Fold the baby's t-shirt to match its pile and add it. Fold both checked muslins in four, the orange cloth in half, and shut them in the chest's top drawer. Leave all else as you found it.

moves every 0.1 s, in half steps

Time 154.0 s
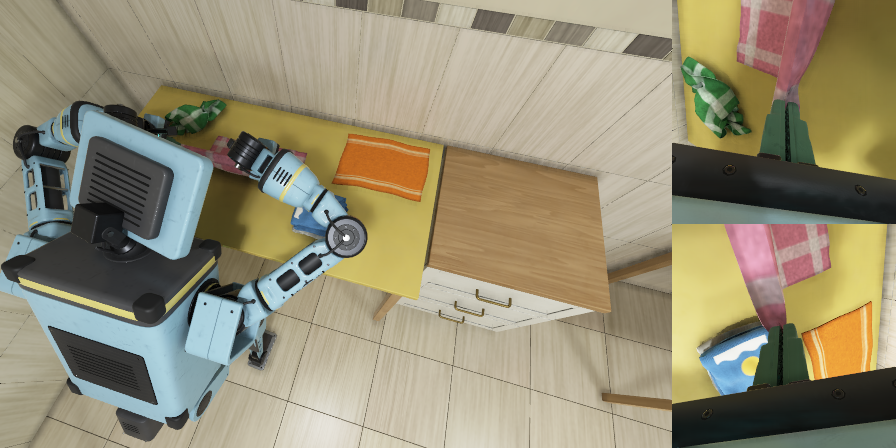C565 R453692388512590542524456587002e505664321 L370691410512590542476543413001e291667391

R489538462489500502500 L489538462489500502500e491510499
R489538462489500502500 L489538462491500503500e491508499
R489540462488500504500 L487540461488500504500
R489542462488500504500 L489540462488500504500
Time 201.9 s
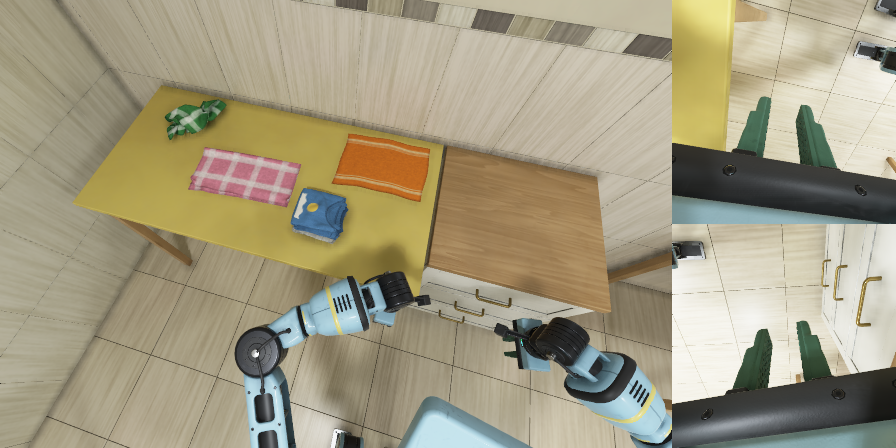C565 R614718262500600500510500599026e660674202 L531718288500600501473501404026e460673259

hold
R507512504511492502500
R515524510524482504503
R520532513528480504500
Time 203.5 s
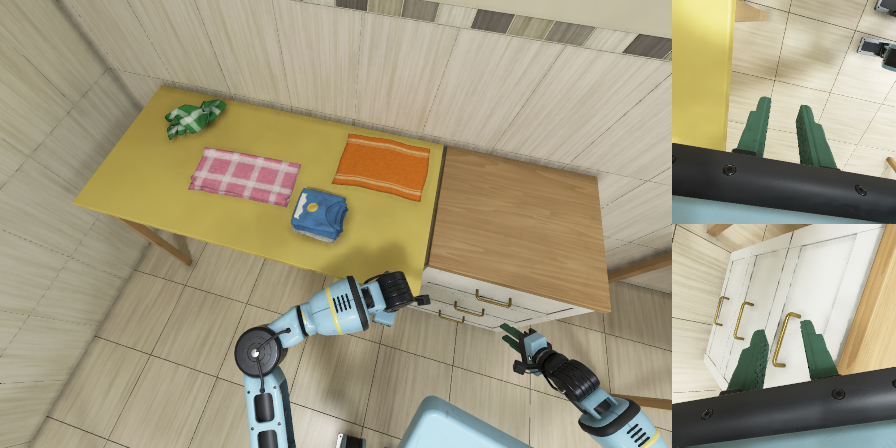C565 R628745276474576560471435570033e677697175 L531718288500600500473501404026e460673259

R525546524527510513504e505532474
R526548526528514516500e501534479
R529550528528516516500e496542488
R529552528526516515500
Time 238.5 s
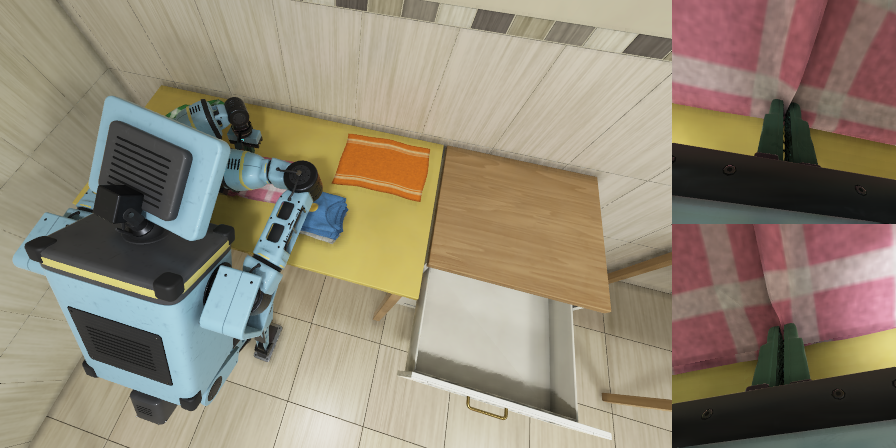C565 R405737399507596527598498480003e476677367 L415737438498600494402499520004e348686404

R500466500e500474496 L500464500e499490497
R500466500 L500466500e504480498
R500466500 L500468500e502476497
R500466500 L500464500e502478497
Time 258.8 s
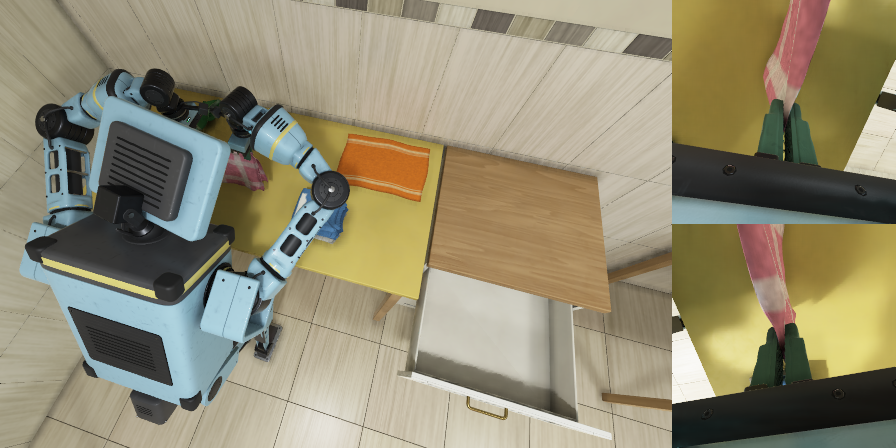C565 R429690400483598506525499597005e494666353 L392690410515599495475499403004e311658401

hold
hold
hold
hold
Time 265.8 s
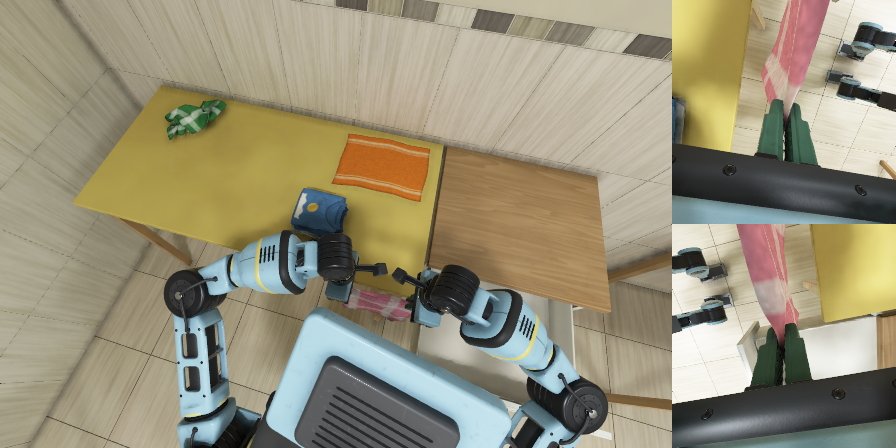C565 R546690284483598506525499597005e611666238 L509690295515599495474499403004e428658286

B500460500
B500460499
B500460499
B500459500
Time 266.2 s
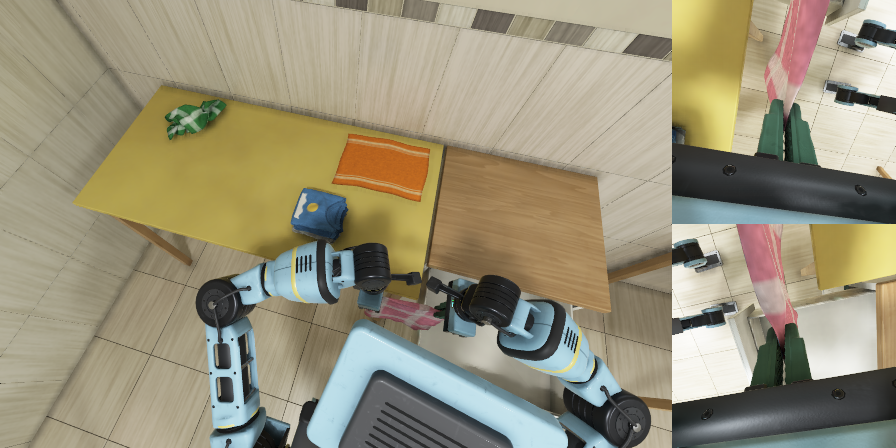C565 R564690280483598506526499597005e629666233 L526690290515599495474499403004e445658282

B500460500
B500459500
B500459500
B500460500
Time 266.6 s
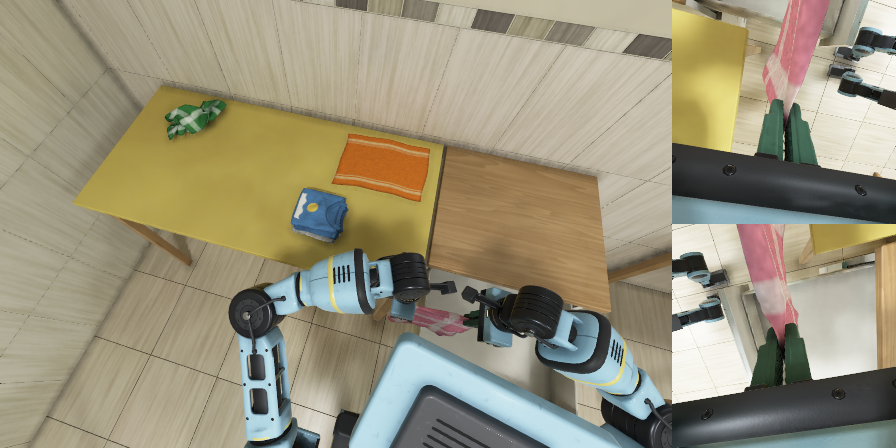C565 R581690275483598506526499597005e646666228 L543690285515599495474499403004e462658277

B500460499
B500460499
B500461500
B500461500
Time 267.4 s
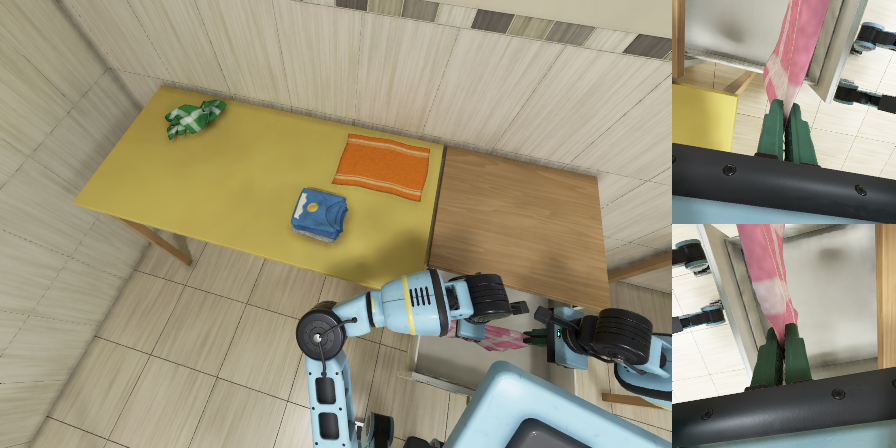C565 R614690265483598506526499597005e679666218 L577690276515599495474499403004e495658267

B500464500
B500464500
B500466499
B500467499
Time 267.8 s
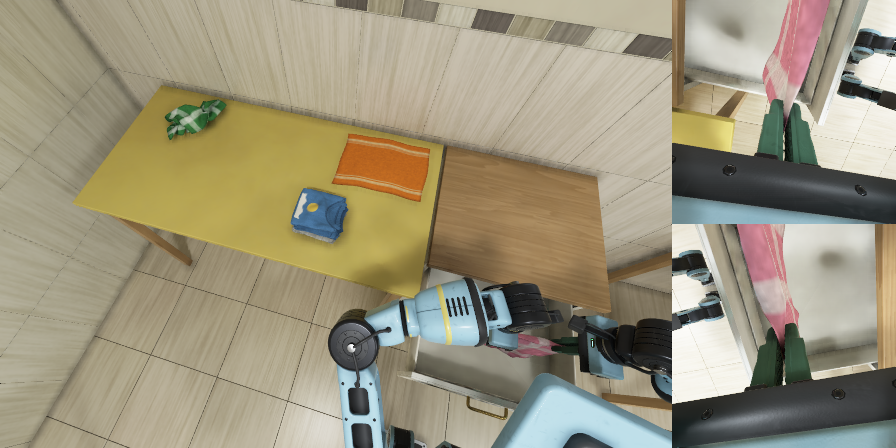C565 R630690261483598506526499597005e694666214 L592690271515599495474499403004e511658263

B500468500
B500469500
B500470500
B500471500
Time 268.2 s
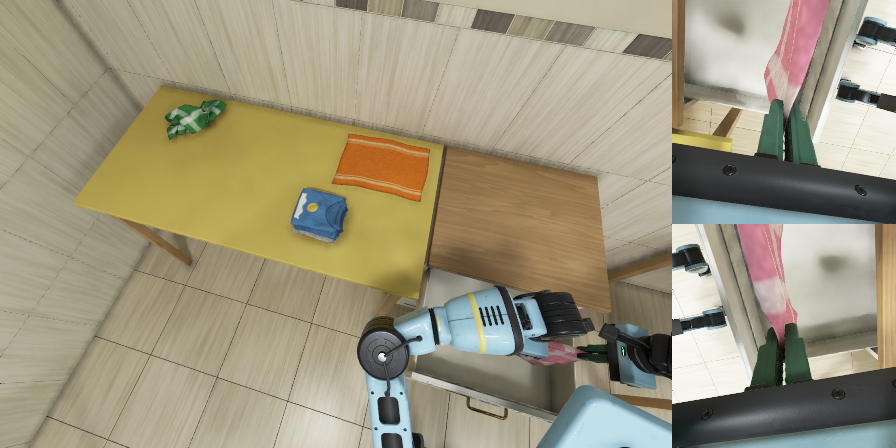C565 R643690257483598506526499597005e707666210 L605690268515599495474499403004e524658259

B500472500
B500473500
B500475500
B500476500
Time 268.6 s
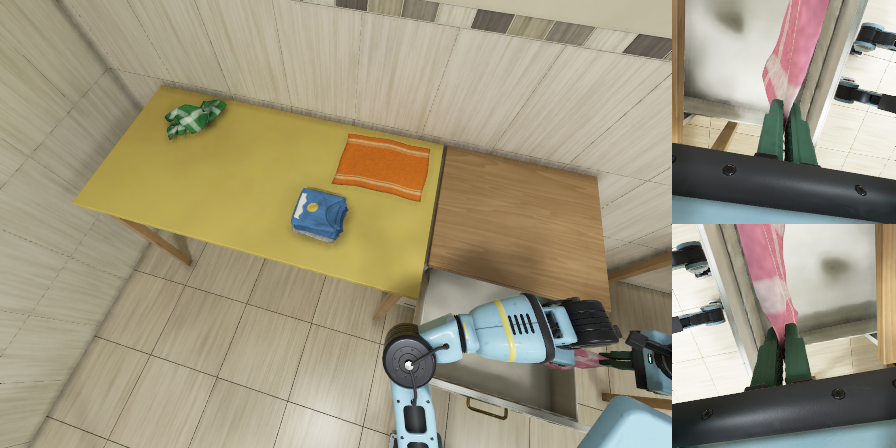C565 R654690254483598506526499597005e719666207 L617690264515599495474499403004e535658256

B500478500
B500479500
B500480499
B500482499
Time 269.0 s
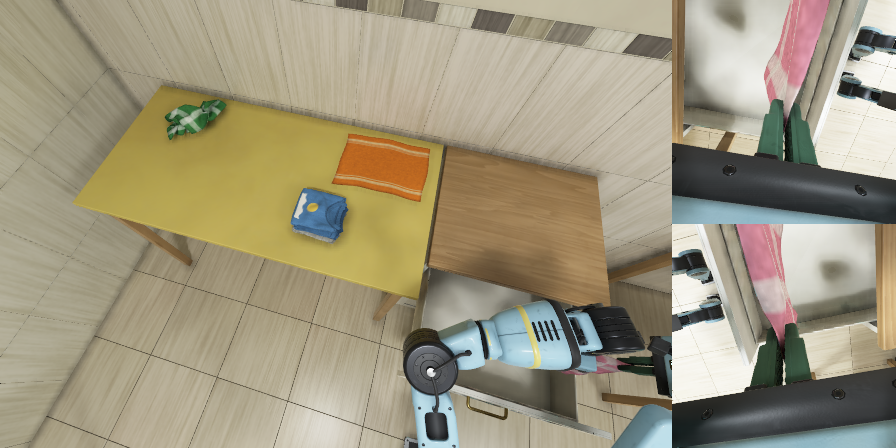C565 R663690251483598506526499597005e728666204 L626690262515599495474499404004e545658254

B500484500
B500485500
B500487500
B500488500
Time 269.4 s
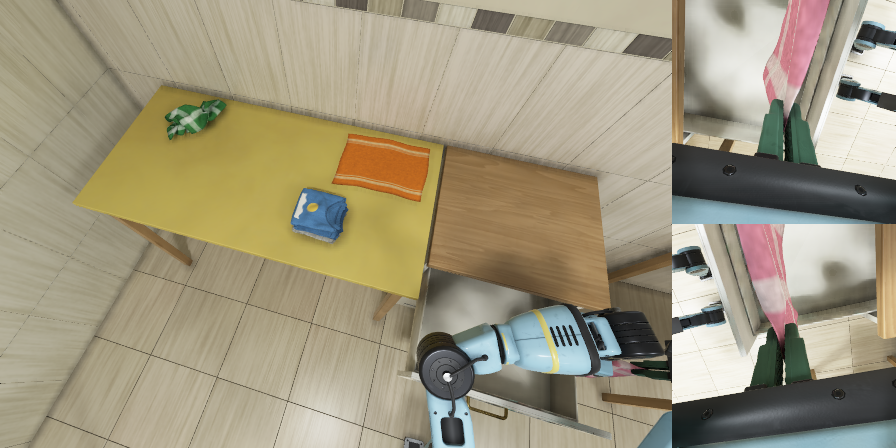C565 R670690249483598506526499597005e734666202 L632690260515599495474499404004e551658252

B500490500
B500492500
B500493500
B500495500
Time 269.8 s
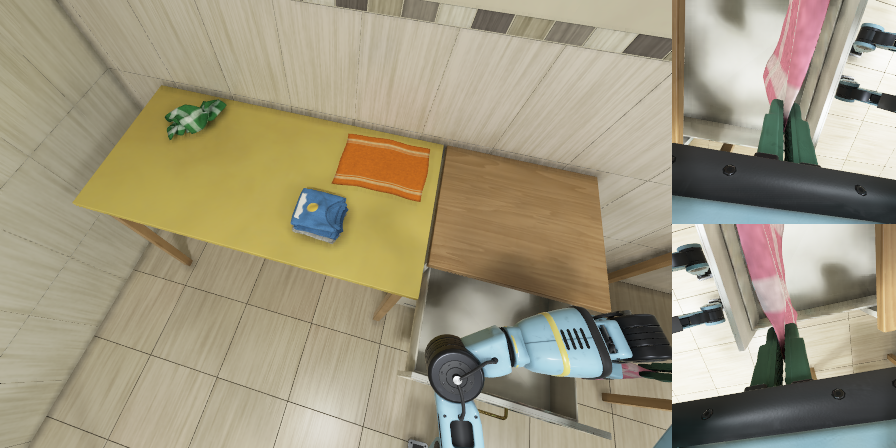C565 R673690248483598506526499597005e738666201 L636690259515599495474499404004e555658251

B500497500
hold
hold
hold
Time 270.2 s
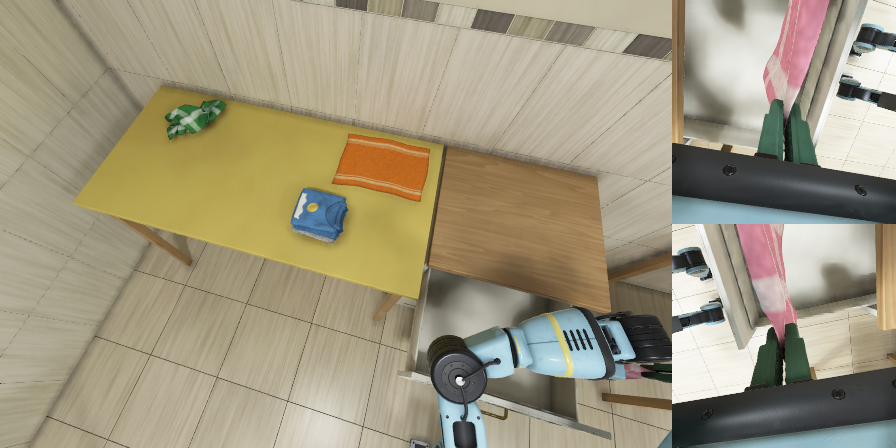C565 R674690248483598506526499597005e739666201 L637690259515599495474499404004e555658250

hold
R501506498500500500500 L501506498500500500500
R497532493499500497500 L497532493499500497500
R496560488 L493560488
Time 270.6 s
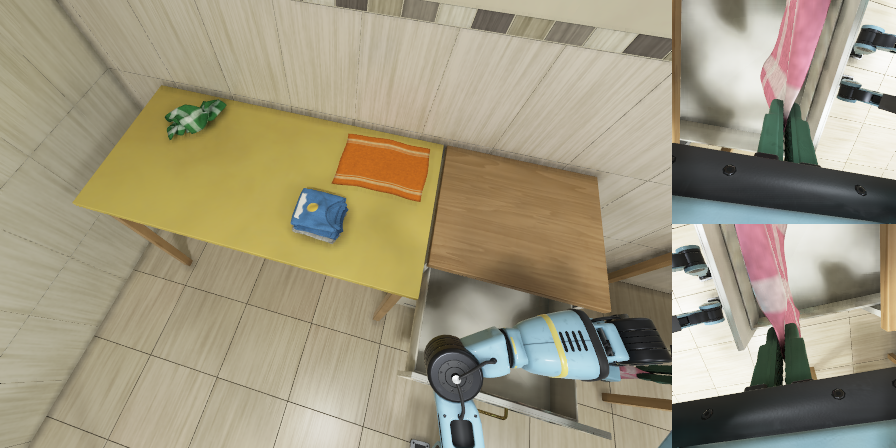C565 R674695247484599506526499597005e739667201 L637694258516599495474499404004e554659251

R495574485498500496500 L493574486499498497500
R495576485498498496500 L494576484499498497500e474536507
R497576486499498494500 L494578484498498496500e475534505
R497574486499500494500 L494576487498500496500e478534505
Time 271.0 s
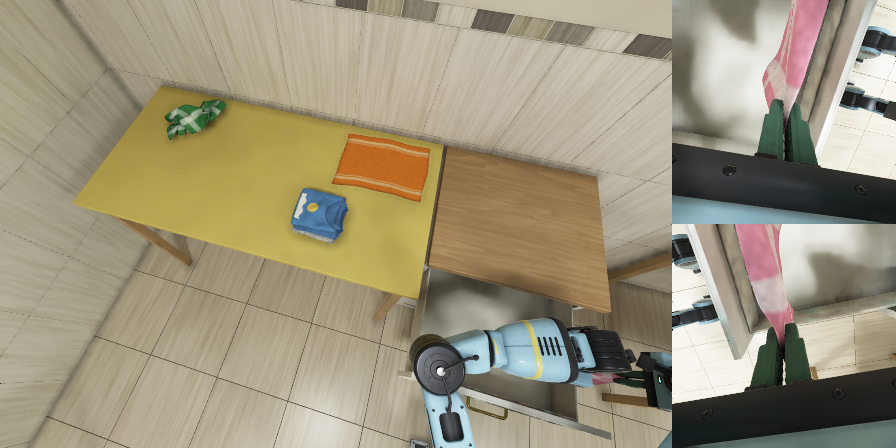C565 R673711244487599504525499597005e742675201 L636711254519598494475499403004e549667253

R497576486498500496500 L494578487498500496500
R499576487498498496500 L496578488500498496500
R498578489 L498578489
R499576490502500497500 L497576491501500498500
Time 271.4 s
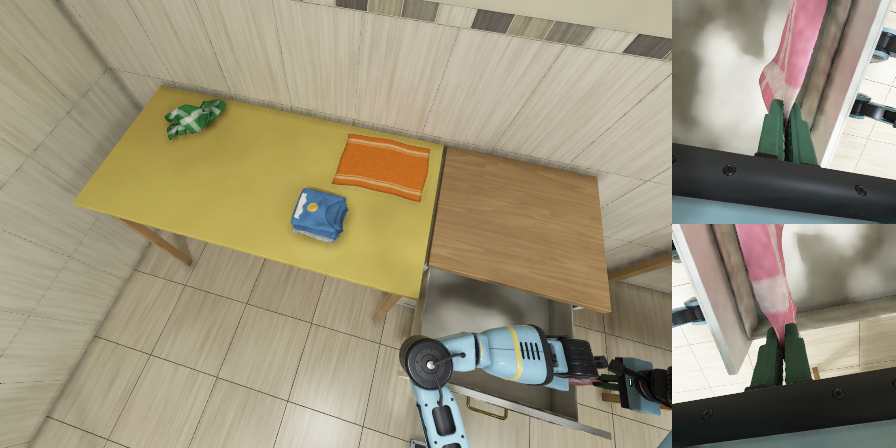C565 R672728241489599503524500597005e743683201 L635727252521598495475500403004e546676254

R499576490e507530497 L497576491501500498500e493536500
R498576492504500498500 L495578490504498498500e494532501
R498576492 L497578491e496534502
R498578492504500498500 L497578493503500499500e496536502
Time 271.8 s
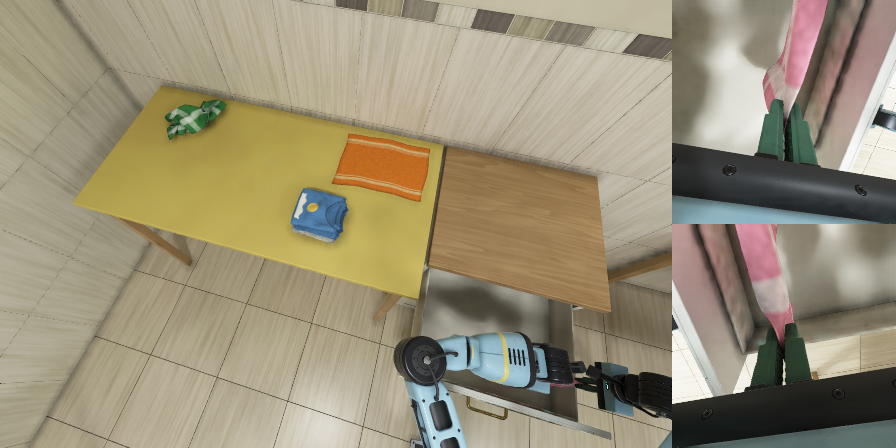C565 R671745239491599505524497597005e744690200 L634744250522597497476502403004e545683254

R500578493506502499500 L497578493503500499500e499538502
R499570494 L497572493504500498500e500536500
R500544496503500499500 L497546493
hold
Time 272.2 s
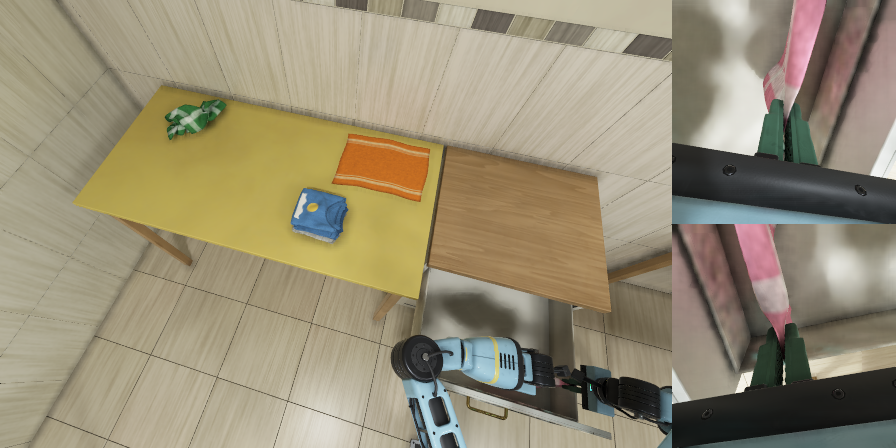C565 R671757239491599508524495597005e744698199 L634756249524597499476504403004e545690254

hold
hold
R502502501 L499502502
hold
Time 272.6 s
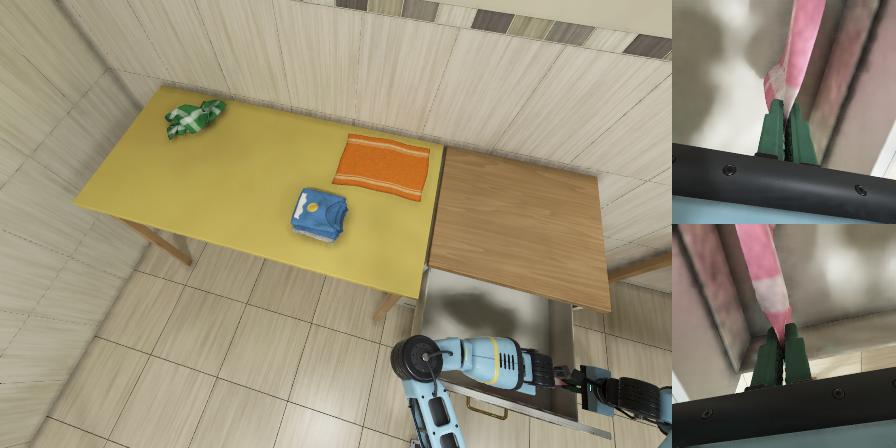C565 R671757239491599508524495597005e745698199 L634756249524597499476505403004e545690254

hold
hold
hold
R496510481489500502500 L493512481488502504500
R491520466475500505500 L490522465476502508500
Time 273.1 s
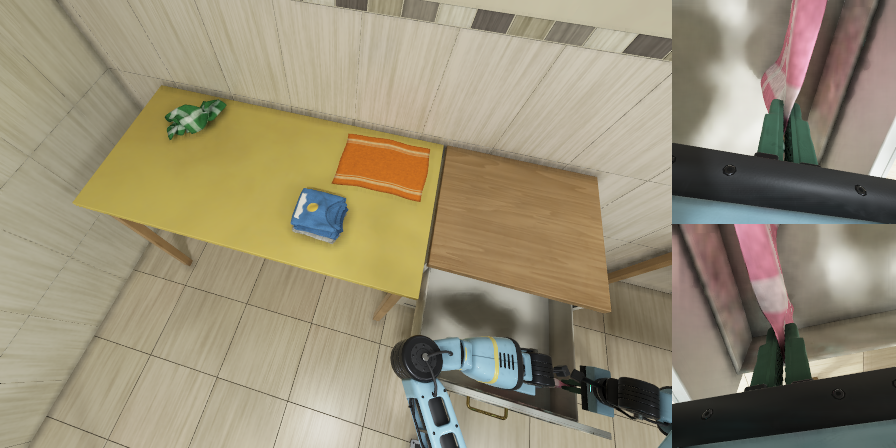C565 R671758237490599505524498597005e745698199 L634757248523597495476501403004e545691254

R492526468471498508500 L490526467473504509500
R496526481473498509500 L493526481473504509500
R501528498481500504500 L498528499480502506500
R505528515490500501500 L503532514491502503500
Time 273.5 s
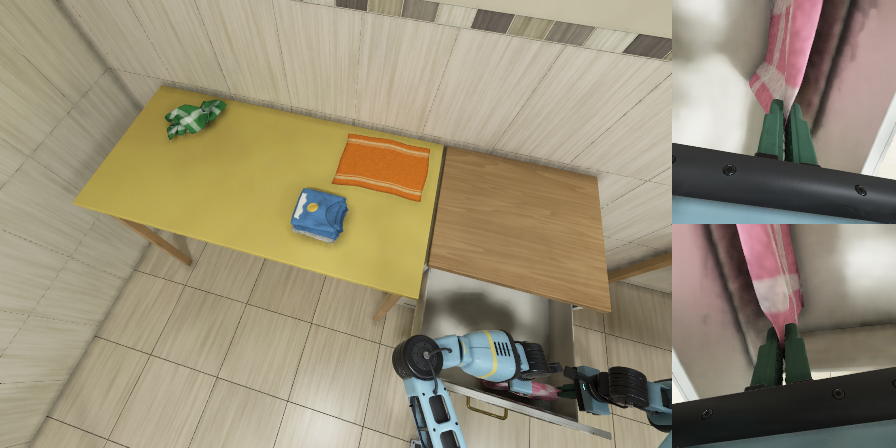C565 R670763233485598486523517596005e743703200 L633763243517596477474482405004e547696255

R509530527494500501500 L507532526494502501500
R512530534494500501500 L509530534496500502500
R512528536 L509528537e519510503
R512526536501500498500 L509526537e519508503
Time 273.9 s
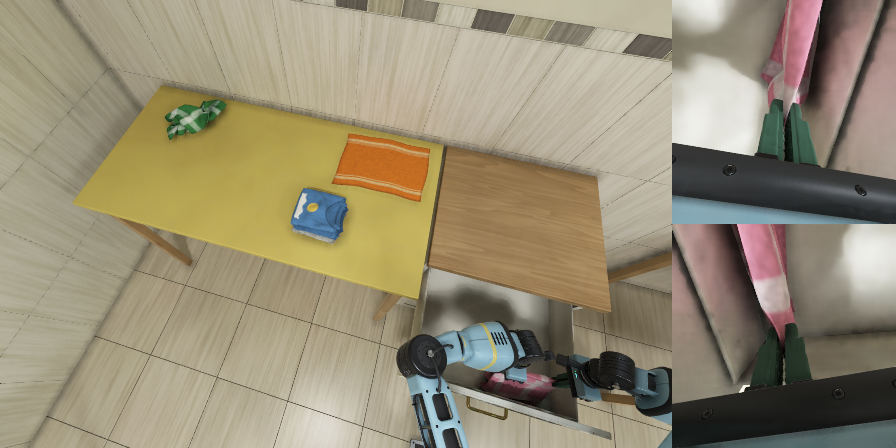C565 R672770240484597482522521595005e740706202 L634769250516595474474479406004e551700255

R512522536504500498500 L509524537503500499500e518510502
R511522538 L509524537e514512500
R511522538503502499500 L509524537503500499500e516512501
R511522538 L509526537503500499500e516512501
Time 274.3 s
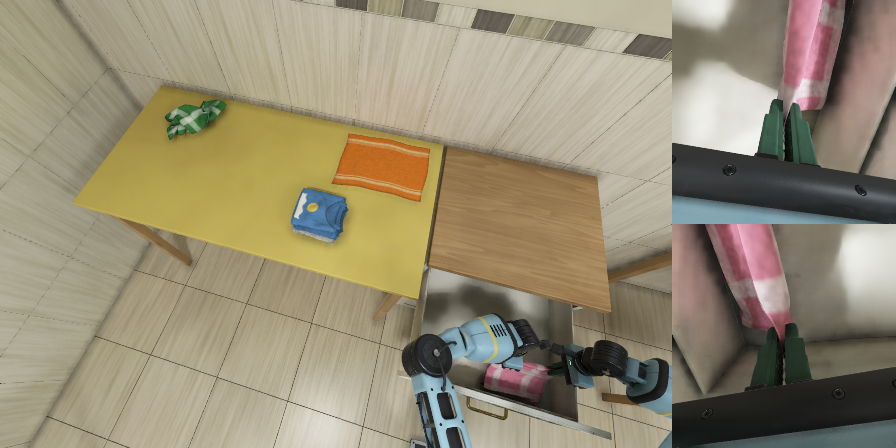C565 R674775248485598484523519596005e737708204 L637774258516596476474481405004e555702255

R512522536503500499500 L510526535503500499500e519512500
R512524536504500498500 L509526537503500499500
R510526535 L508528536503500499500
R510528535503500499500 L507530533
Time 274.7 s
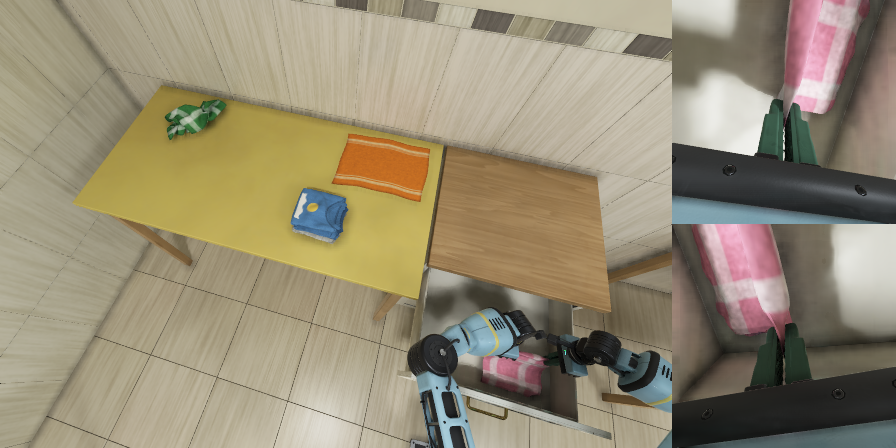C565 R676780256485598486523517596005e733710206 L639779266517596477474482405004e559705255

R512528534503500499500 L509530534503500499500
R512528534504500498500 L510530533
R510530533 L508532532503498499500
R508532532 L508532532
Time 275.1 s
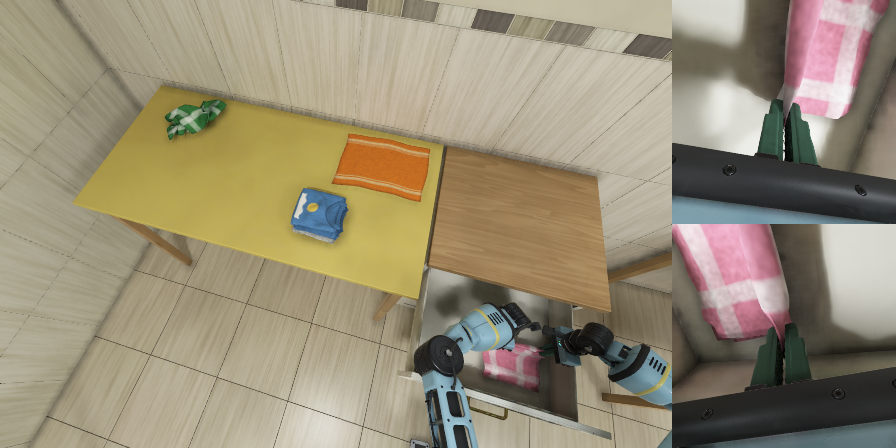C565 R678786263486598488523515596005e728713208 L641786273518596479474484405004e564709255

R509532530503500499500 L508534529503500499500
R509532527 L507536526503500499500
R508534524504500498500 L506536523503500499500
R507536522 L505538522503500499500
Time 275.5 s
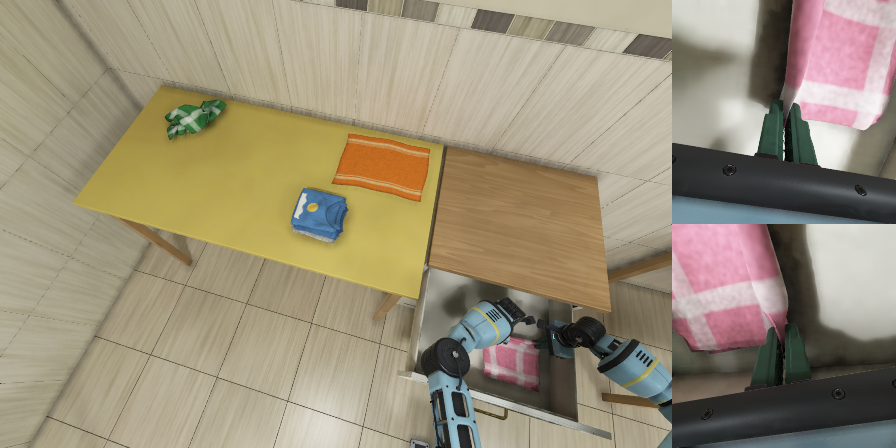C565 R680794269486598489523514596005e722717210 L642793279518596480474485405004e570714253

R507538519503500499500 L506540520
R505536518 L504538517503498499500e526514493
R502522511 L501522510e514504497
R501508503501500498500 L500508504e503502499
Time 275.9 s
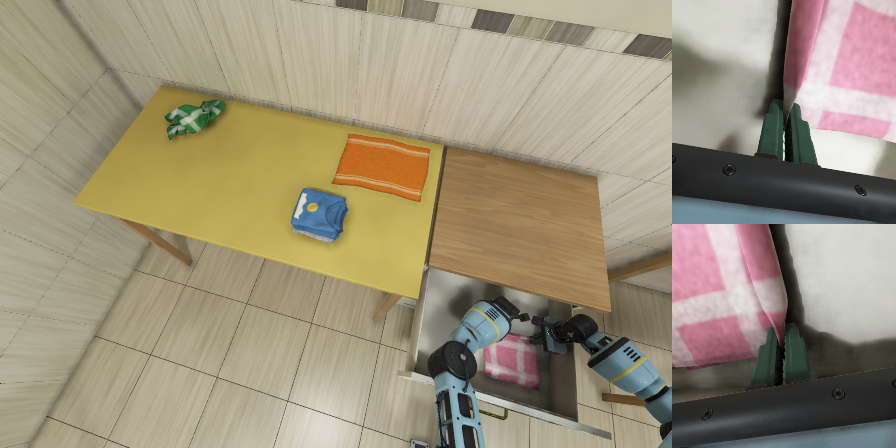C565 R681800272486599490523513596005e716720211 L643800283519597482474487404004e575717252

hold
R503502499
hold
R502502501503500499500 L499502502502500501500
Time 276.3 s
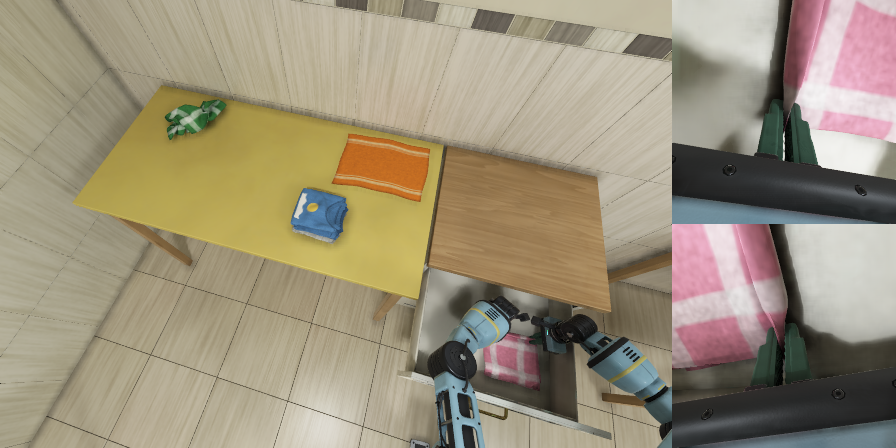C565 R681800272487599491523512597005e717720211 L643800283519597482474487404004e575717252

R506500516509502497500 L505500515510500499500
R511498531518502495500 L508498532518498495500
R511496538523500494500 L510496540520496494500
R513496539523500494500 L510496540523496494500
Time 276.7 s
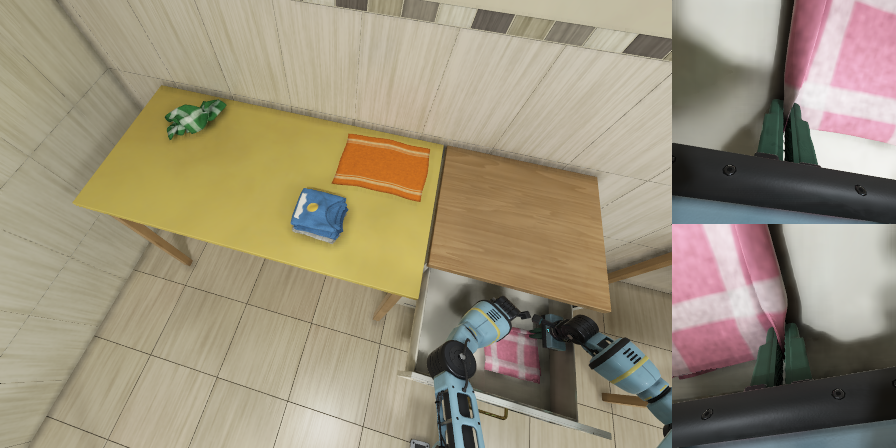C565 R682800279490599504524498597005e718719211 L645799290522597495476500403004e574717252

R513496539523502494500 L513498539523496494500
R512498541523502494500 L512498541523496494500
R512498541520500494500 L510498540522498495500
R511500538520500494500 L510500540520498494500
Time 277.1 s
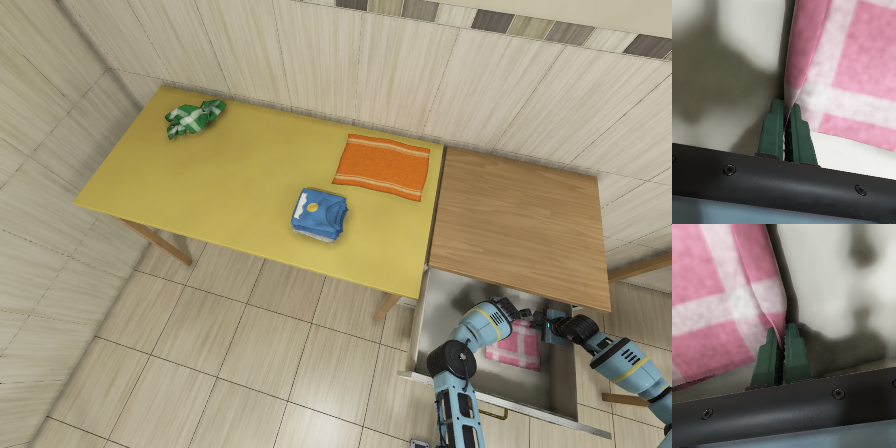C565 R685799288495598520524482595005e718719211 L648799298526596511477518404004e574716252

R511502538520502494500 L511502538519496493500
R511502538520502494500 L509502537518496495500e510498499
R511502538520500494500 L511504538519498496500e513498499
R512506536518500495500 L511506538519498496500e514504497
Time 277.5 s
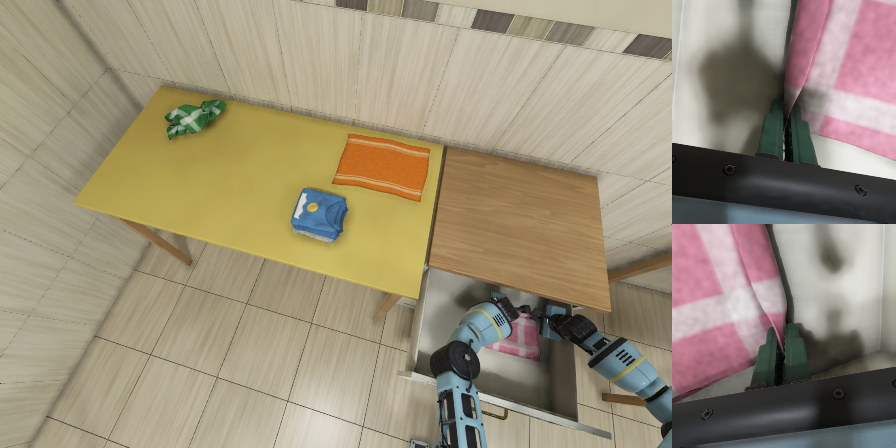C565 R687800296499594534524467591005e717719211 L650799306530592525480532407004e576716252

R511508538518500495500 L509508537518496495500e513508494
R510506535518500495500 L508508536518498495500
R506506520512502496500 L505510522
R503506507 L500510507503498499500
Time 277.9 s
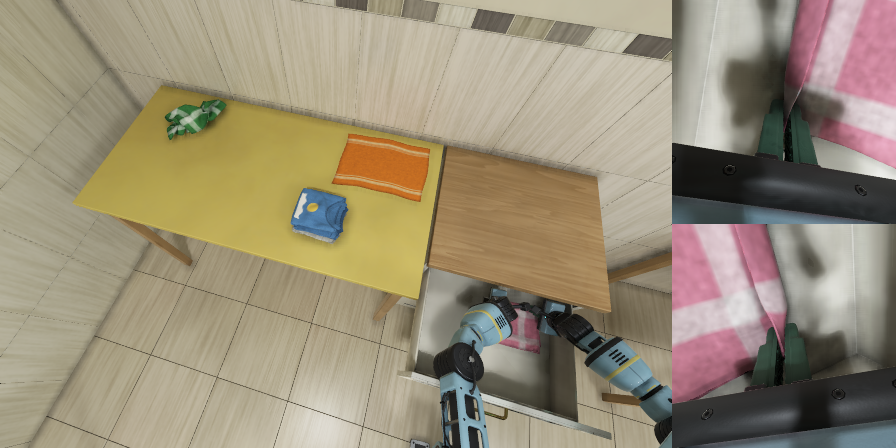C565 R689800302502590543524458587005e713720212 L652799312532588534482541411004e579718251

hold
hold
R494496472489500502500 L490500472491502503500
R485486445478498505500 L483490446480502506500
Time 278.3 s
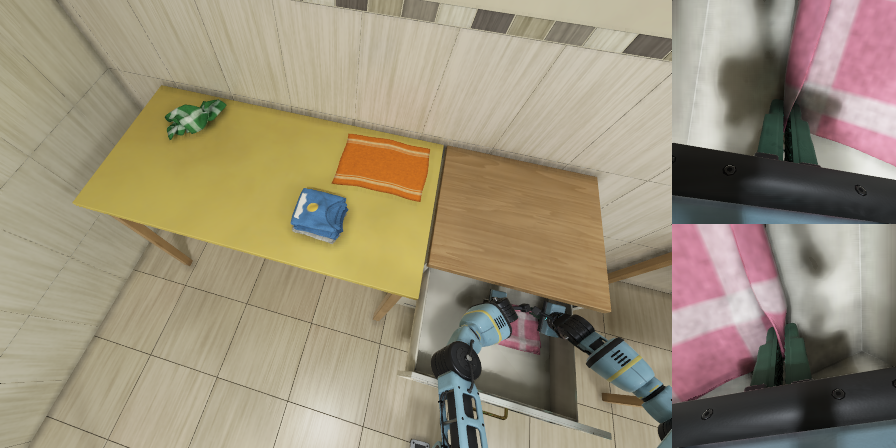C565 R688799298501592539524462589005e715720212 L650799308531590530481537409004e577717252

R482476436474498507500 L481476438474502507500
R483468439473500509500 L483466439473504509500
R487464444474500507500 L484462444476504508500e476468511
R488460449477498506500 L486456452477502506500
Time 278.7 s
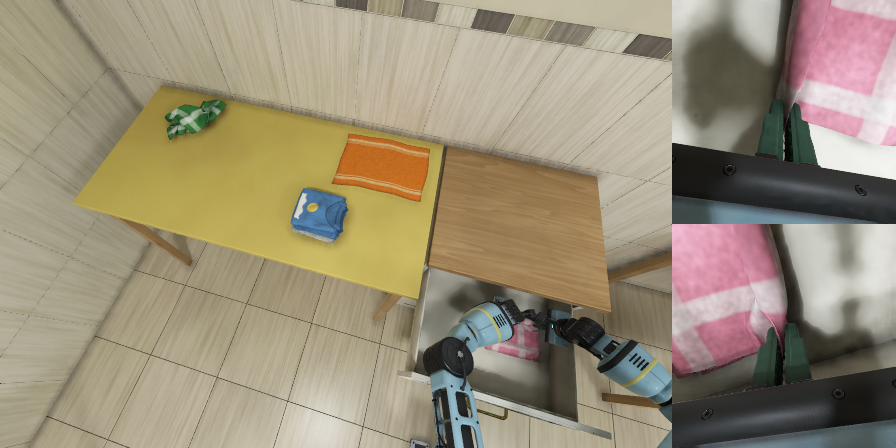C565 R684792286496597522525480595005e723715210 L647792296527596513478519404004e570711254

R488452456480498506500 L485452457480502506500
R490446460480500506500e519466500 L488446459480504506500
R491442463480500506500 L488442464480502506500
R492440461480498506500 L488440464481502507500
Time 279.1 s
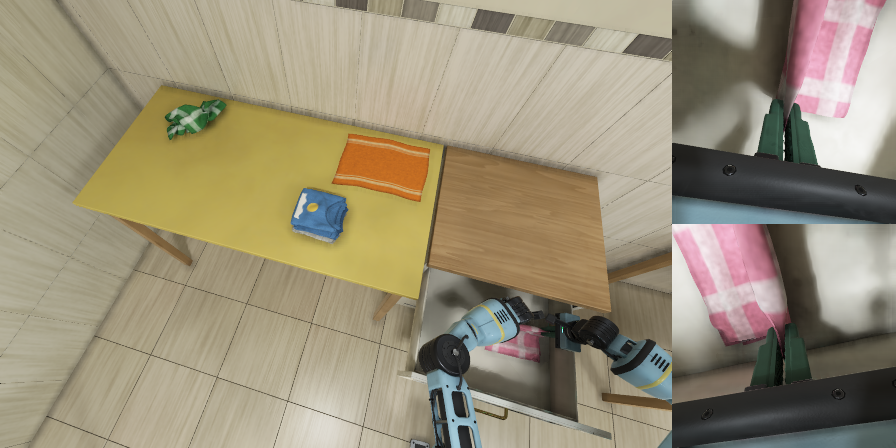C565 R682781277491599508525494597005e727709210 L645780288523597499476504403004e566705256

R490442460481498504500 L489442462482502505500
R488442459481500504500 L487444458480502506500
R489444455478500505500 L485442457480504506500e488468504
R488442452478498505500 L486442455480504506500
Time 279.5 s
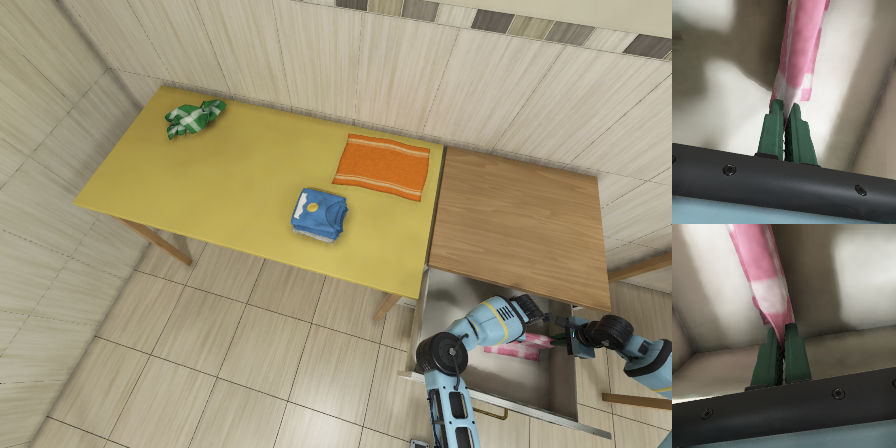C565 R680768268488599494524508597005e730703209 L642767279520597486475491404004e563699256

R488442449480498506500 L486442452480502506500
R486444448480500506500 L483444449480502506500
R484450447477500506500 L483450449480504506500
R484458444477498506500 L483460446480504506500
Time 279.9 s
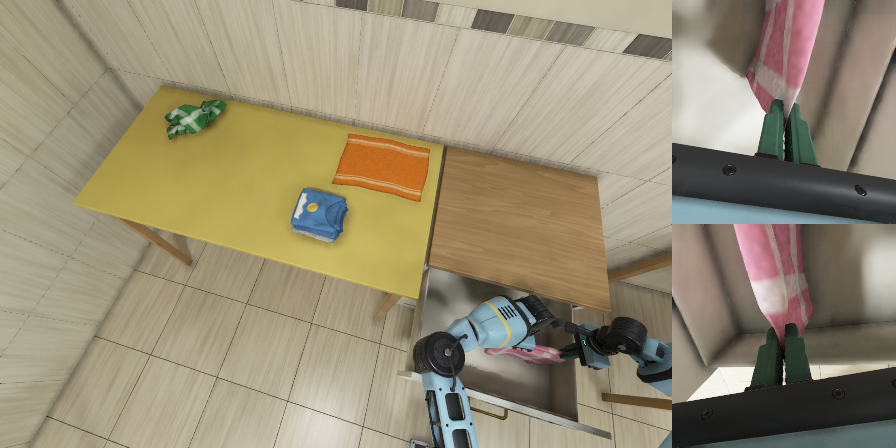C565 R676757258483597480523523595005e733699208 L639757268516595471474476407004e560695257

R486474441480498506500 L482474443480502506500e490490501
R485486438480498506500 L481486440480502506500
R484494437480498506500 L481494438481504507500
R483496434481498504500 L480496435481504507500
